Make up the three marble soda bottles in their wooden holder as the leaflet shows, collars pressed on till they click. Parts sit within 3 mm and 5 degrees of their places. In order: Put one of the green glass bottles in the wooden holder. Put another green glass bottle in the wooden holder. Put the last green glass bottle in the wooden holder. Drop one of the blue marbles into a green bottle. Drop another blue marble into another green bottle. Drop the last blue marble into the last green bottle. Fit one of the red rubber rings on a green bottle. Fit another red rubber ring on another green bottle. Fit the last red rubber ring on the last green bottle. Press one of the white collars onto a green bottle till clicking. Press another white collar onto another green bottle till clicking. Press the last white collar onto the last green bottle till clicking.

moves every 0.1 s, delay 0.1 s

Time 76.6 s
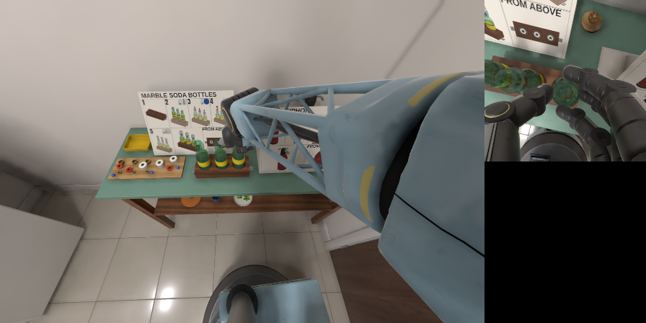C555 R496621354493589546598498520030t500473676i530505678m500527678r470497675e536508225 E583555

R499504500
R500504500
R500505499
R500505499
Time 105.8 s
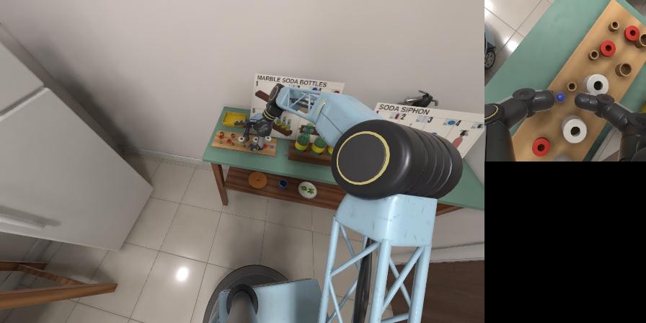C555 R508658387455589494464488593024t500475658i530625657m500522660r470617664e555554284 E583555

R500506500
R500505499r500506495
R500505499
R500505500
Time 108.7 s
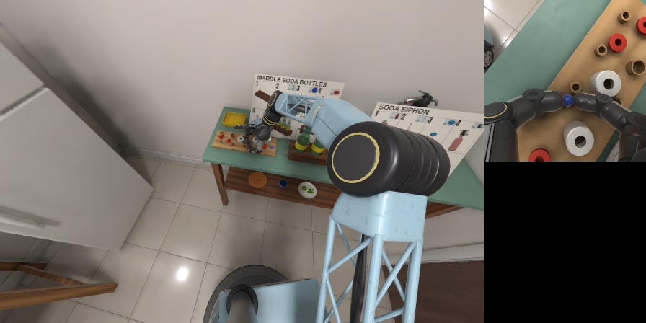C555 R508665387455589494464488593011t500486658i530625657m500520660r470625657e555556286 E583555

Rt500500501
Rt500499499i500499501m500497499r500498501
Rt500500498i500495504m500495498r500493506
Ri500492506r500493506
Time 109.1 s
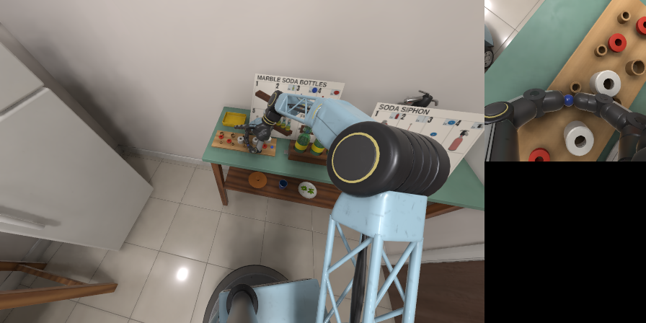C555 R508665387455589494464488593009t500487657i530623658m500519659r470622659e555556286 E583555

R500499500t500501499i500493506m500497499r500492506
R500493500i500492506r500492506
R500485500i500492506r500492506
R504474499500502500500t500502499r500492505
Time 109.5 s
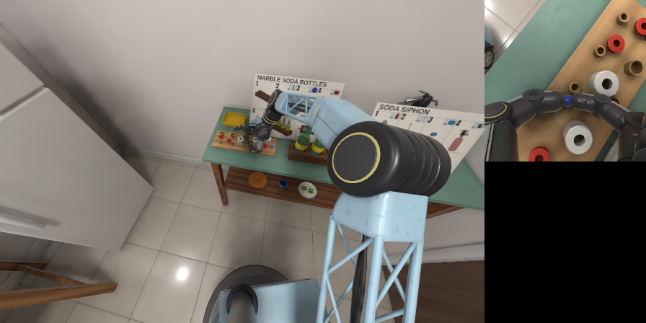C555 R508662387455589494464488593008t500486657i530613666m500518659r470612667e554555285 E583555

R509467499500504500500i500494504r500493505
R519462497500509501500i500495503r500494503
R529461497499513501500i500495503r500495503
R537460496499516501500i500496502
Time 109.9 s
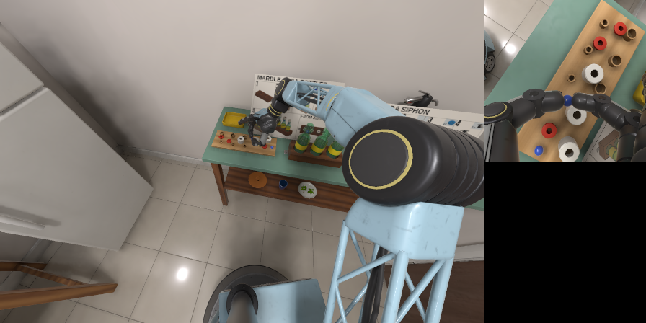C555 R516646386454589500476488596008t500486657i530607670m500518659r470604672e557546278 E583555

R537461496499517501500i500496502m500497499r500496502
R538461495499518501500i500496502
R538461495498517501500i500496502
R537463495498517501500
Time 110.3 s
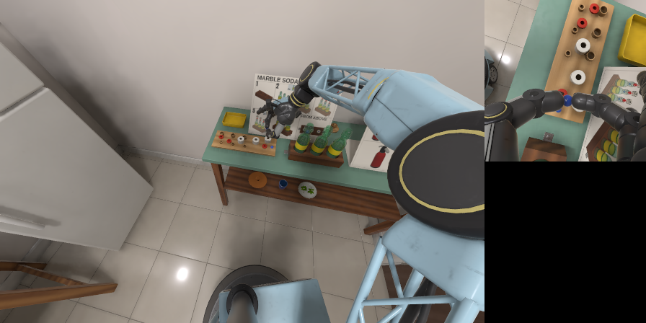C555 R530631385454588510500489599008t500486657i530602673m500518659r470600674e561538269 E583555

R538466495499518501500e499480477
R538469493499518501500e495481478
R538472493499518501500e494483479
R539478492499518501500e496485480
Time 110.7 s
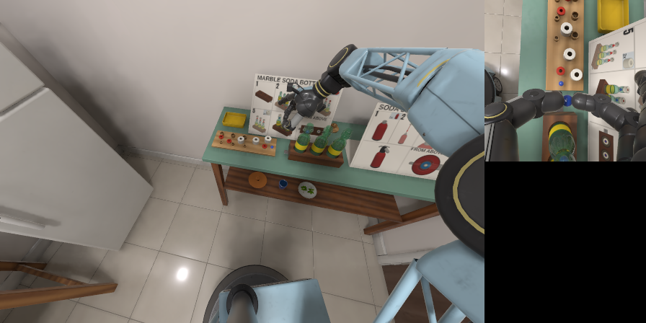C555 R549616382457588522530491595008t500486657i530600674m500518659r470600674e560527256 E583555

R538483491499518501500e496487482
R538487490498519500500e496488483
R537491490498519500500e497489484
R536495489499518501500e496490486
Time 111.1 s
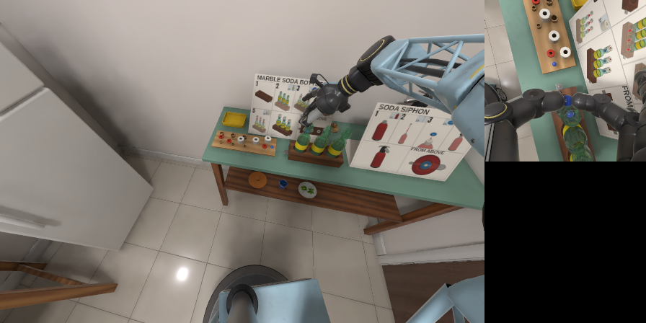C555 R566610378464588531556494583008t500486657i530600674m500518659r470600674e559522249 E583555

R536498488499518501500e496491486
R536501487499518500500e498493487
R536502487499518500500
R534502488499517500500
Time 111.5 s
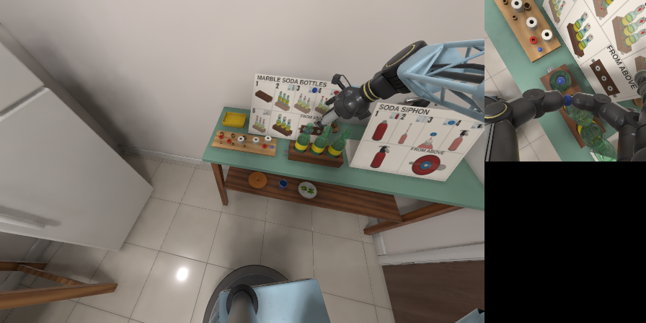C555 R582610373472588539576496565008t500486657i530600674m500518659r470600674e558519243 E583555

R531502489499516500500
R524504491499513500500
R518506494499509500500
R511509496499506500500e496500502
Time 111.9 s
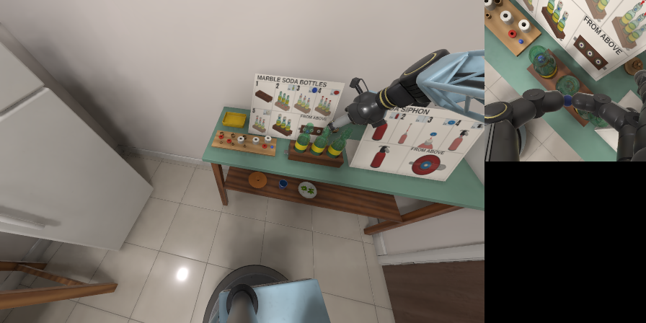C555 R593611369479588543587497548008t500486657i530600674m500518659r470600674e558517240 E583555

R506512497e495501504
R501509499
R501504500
hold
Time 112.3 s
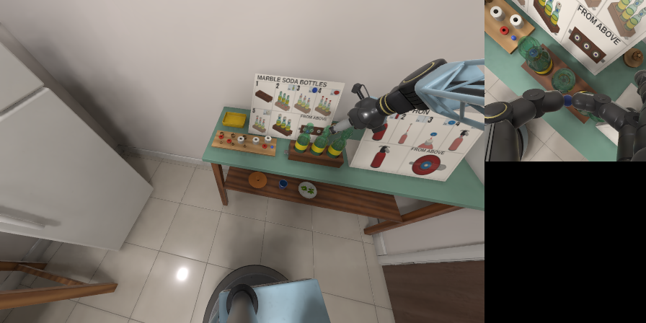C555 R595615369480588543589498546008t500486657i530600674m500518659r470600674e558518242 E583555

hold
R496500505
R493501509
R491502512
R492502512
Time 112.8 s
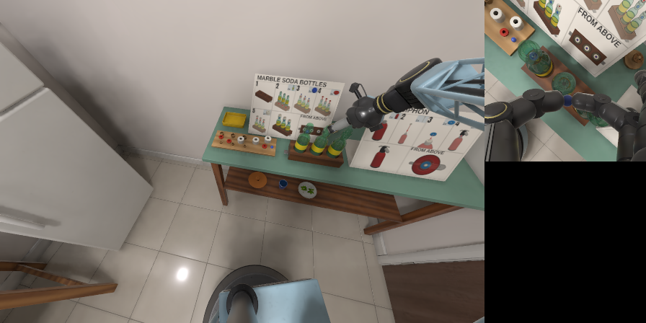C555 R593616371480588543589498546008t500486657i530600674m500518659r470600674e557519244 E583555

R493502509
R495503506501501500500
R497504503
R499505501m500498499
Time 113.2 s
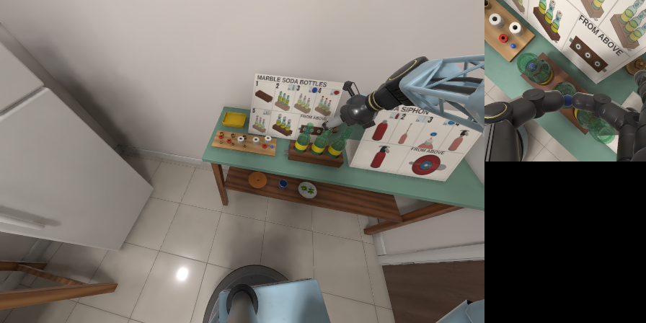C555 R590617375480588543589497546008t500486657i530600674m500518659r470600674e557520246 E583555

Rt500501500m500499500
Rt500499500m500501500
R500500499
Rt500498500m500501500
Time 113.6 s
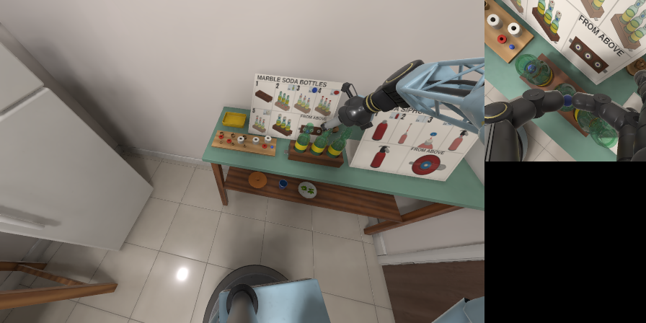C555 R590618375480588544589497546009t500486657i530600674m500519659r470600674e557520246 E583555

Rt500495500i500506497m500503500r500506497
Rt500492501m500505500
Rt500488501i500514492m500505501r500514492
Rt500488501i500515490r500515490
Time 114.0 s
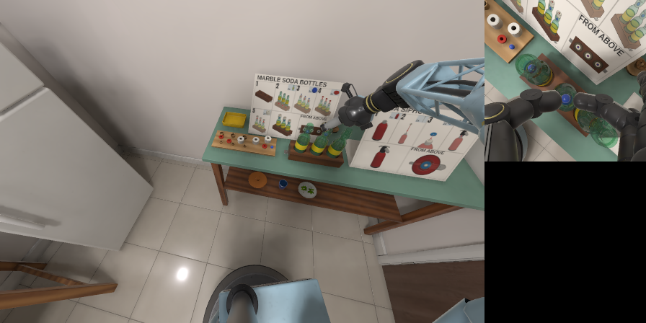C555 R590618375480588544589497546015t500482657i530604672m500521659r470604672e557520246 E583555

Rt500493500i500512491m500501500r500512491
Rt500499500m500499500r500506495
Ri500505496r500508493
Rr500509492
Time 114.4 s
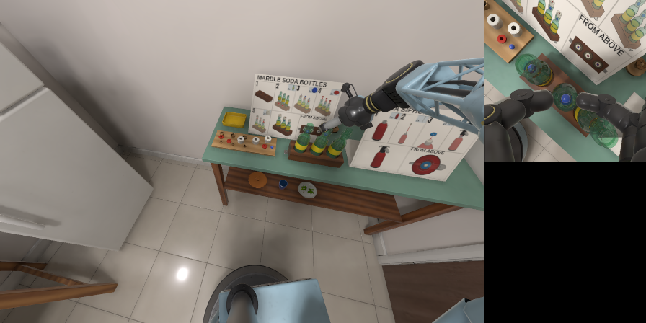C555 R590618375480588544589497546027t500473657i530617664m500524660r470617664e557520246 E583555

Rr500505496
Ri500505496r500504496
R500498499t500501500i500504496
R500492500500499500500i500502498m500497499r500501499
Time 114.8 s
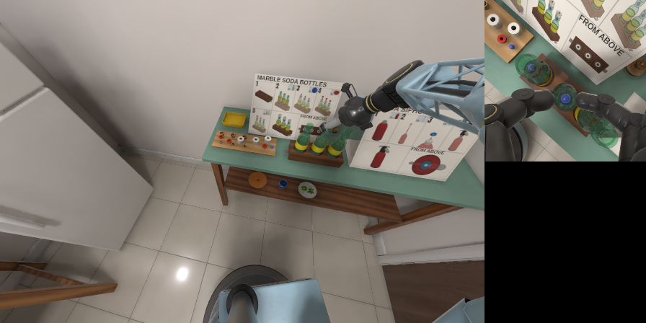C555 R590618375480588543589497546025t500474658i530622659m500523660r470623658e557520246 E583555

R499485500499498499500i500502498m500499500r500501499
R497481501499494498500i500501499
R494481502499489497500
R492486503498483495500m500501500
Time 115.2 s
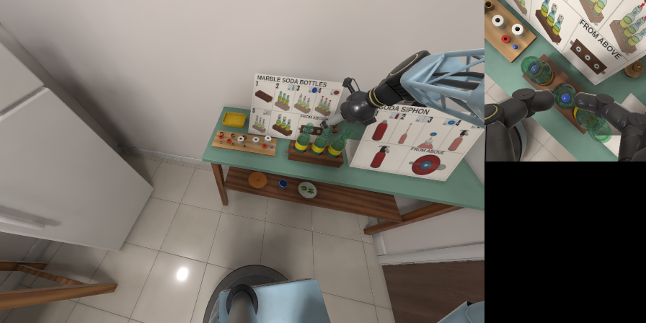C555 R589613375480589542587496550023t500475658i530624657m500522660r470624657e557520245 E583555

R488492504498477493500
R485495505497471491500
R483495505497467490500
R481495506497466489500
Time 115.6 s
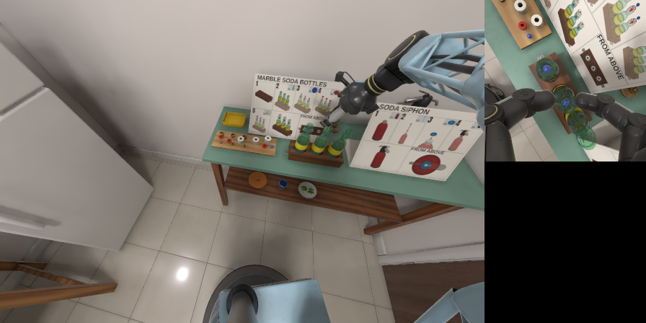C555 R583608377477593530560489580024t500475658i530625657m500523660r470625657e558523251 E583555

R481495507497465489500e495513521
R481495506496465489500
R481497506496465490500
R481498505497465491500
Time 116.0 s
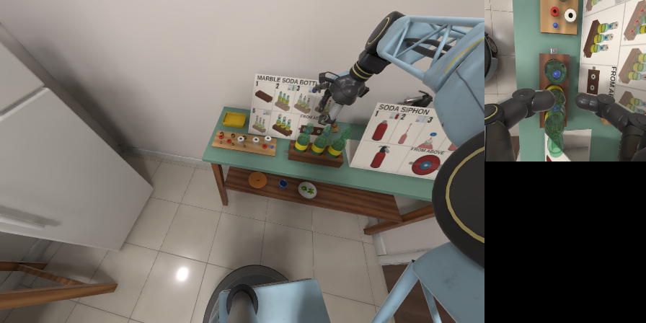C555 R576606379481597516515487598024t500475658i530625657m500523660r470625657e557528258 E583555

R480500505497465491500
R479503505498464492500
R480505505498464493500
R481506504499464494500
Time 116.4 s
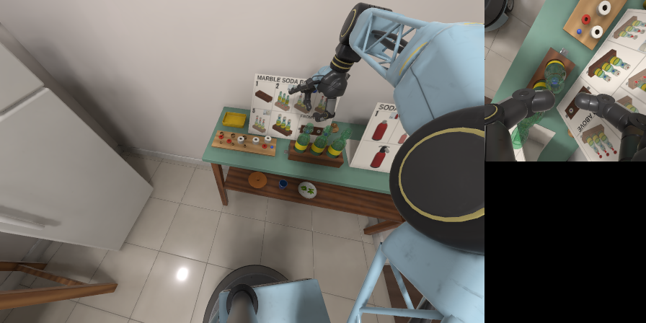C555 R567607381490600502454493589024t500475658i530625657m500523660r470625657e554534266 E583555

R480508503499464496500
R480510503500464497500
R481512503500463497500
R480514503500463498500e494504506
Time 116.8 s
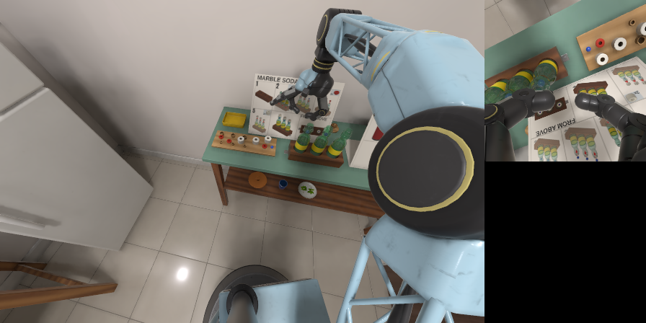C555 R559610383496600498418498557024t500475658i530625657m500523660r470625657e553536269 E583555

R480516503500464500500
R480518502499464501500
R481519502499463501500
R481523502499463501500
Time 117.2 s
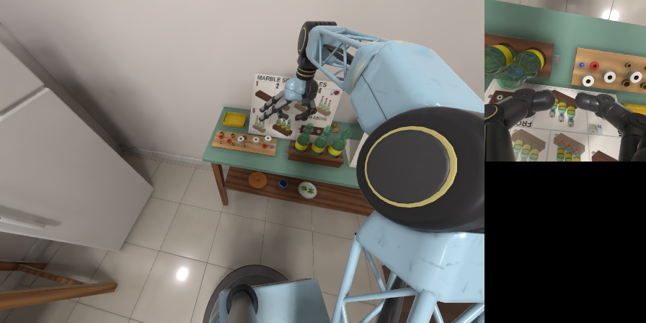C555 R550618384499600496400499497024t500475658i530625657m500523660r470625657e552539272 E583555

R481528502499464501500
R482535502499467501500
R484542501499472501500
R489546501500479501500
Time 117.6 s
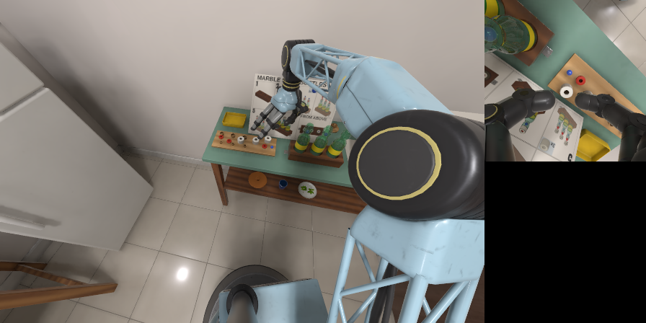C555 R542632385501600494415498447024t500475658i530625657m500523660r470625657e553544277 E583555

R492547501500485501500e501512510
R495542500500491501500
R497534500501496500500
R500524499501499500500
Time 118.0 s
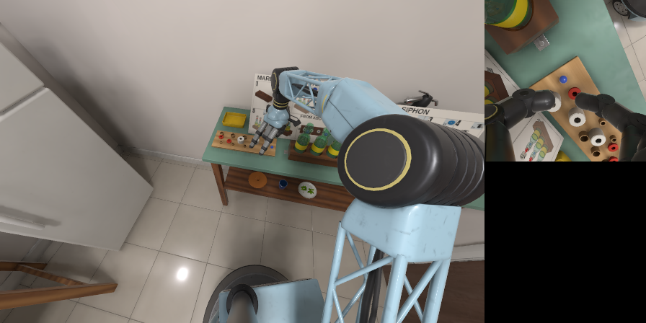C555 R539649386502600494427497432024t500475658i530625657m500523660r470625657e553548280 E583555

R500516499
R500508499
hold
hold
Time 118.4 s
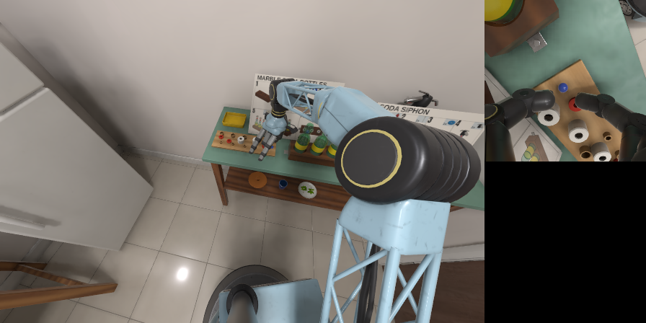C555 R539658385502600494428497431024t500475658i530625657m500523660r470625657e554550282 E583555

hold
R500500500
R500502500
R500504499
R499506499
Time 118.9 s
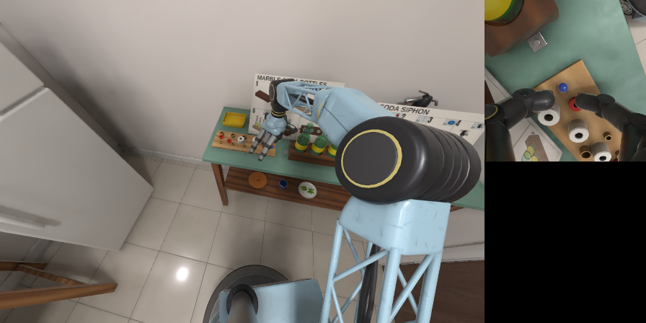C555 R539658386502600494428497431024t500475658i530625657m500523660r470625657e554550282 E583555

R499505499
R499505500
R500505500
R500506499
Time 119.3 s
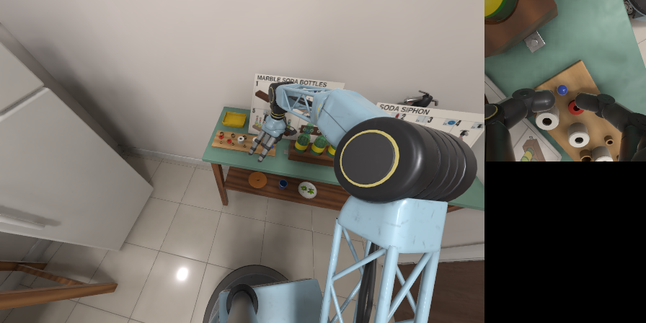C555 R538661386502600494428497431024t500475658i530625657m500523660r470625657e554551283 E583555

R499505499
R499505499
R500505500
R500505500
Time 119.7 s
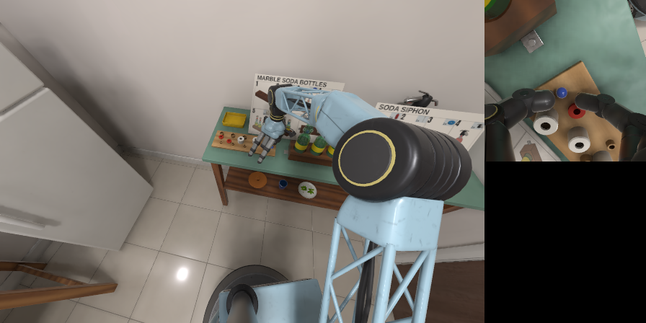C555 R538663385502600494428497431024t500475658i530625657m500523660r470625657e554552283 E583555

R500505499
R500505499
R500505500
R500506500
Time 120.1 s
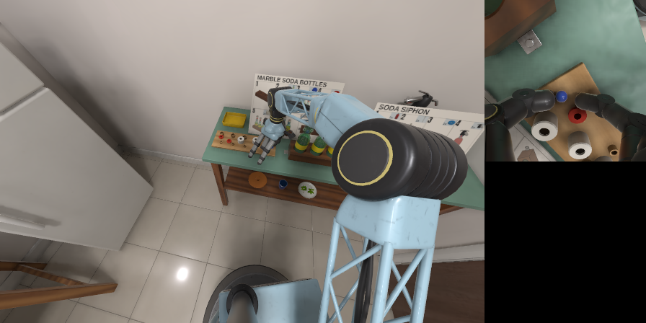C555 R538665385502600494428497431024t500475658i530625657m500523660r470625657e554552284 E583555

R500506499
R500499499t500500501
hold
hold
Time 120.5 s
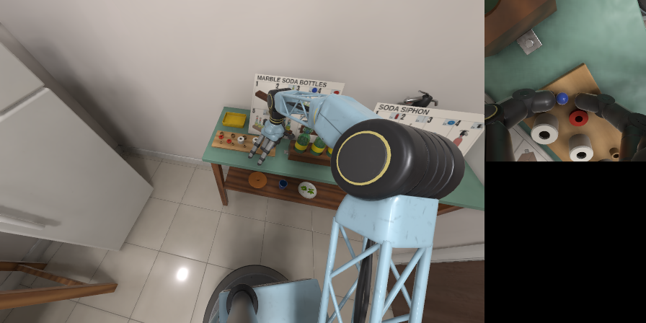C555 R538666385502600495428498431024t500475657i530625657m500522660r470625657e554553284 E583555

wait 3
Rt500502500m500499500
R500500500500499500500t500505500m500496500
hold
Rt500504500m500496500
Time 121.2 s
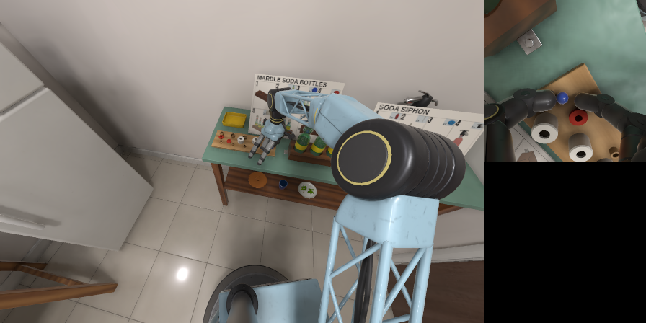C555 R538666385502600494428497431021t500477658i530625657m500521660r470625657e554553284 E583555

Rt500503500m500496500
Rt500503500m500496500
Rt500503500m500496500
Rt500499500m500499500
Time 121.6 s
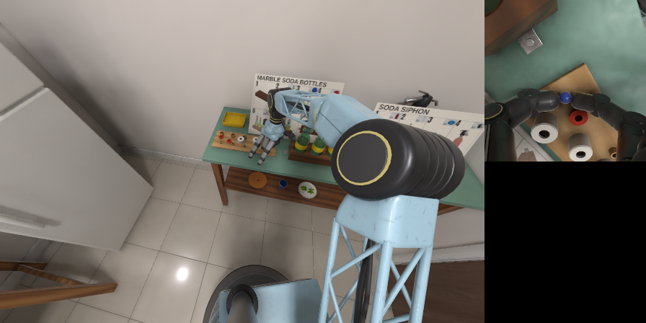C555 R538666386502600494428497430013t500481658i530625657m500517660r470625657e554553284 E583555

R500500499t500501499i500495504m500497498r500495505
Rt500501498i500493506m500496497r500493506
Rt500503499i500492506m500495498r500493506
Rt500503499i500492506r500492507
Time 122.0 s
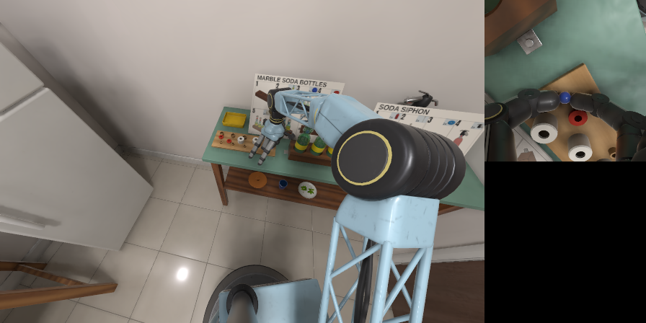C555 R538666385502600494428497430011t500481658i530621660m500516659r470622660e554553284 E583555

Ri500492506r500496503
R500498500i500492505r500497502
R500492500i500492505
R500483500i500492505r500497502
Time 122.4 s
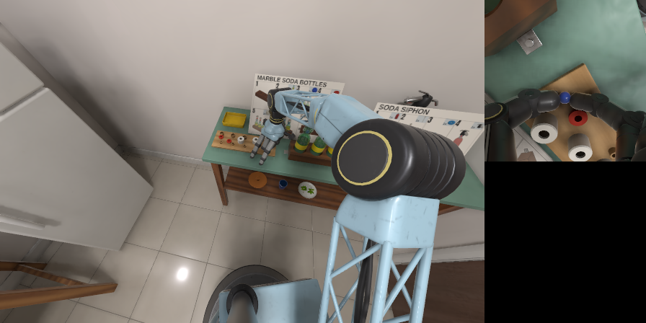C555 R538666385502600494428497430011t500481658i530611667m500515660r470612667e554553284 E583555

R500472499500501500500
R501463499500503500500i500494504r500497502
R504454499500507500500
R507449499500511500500
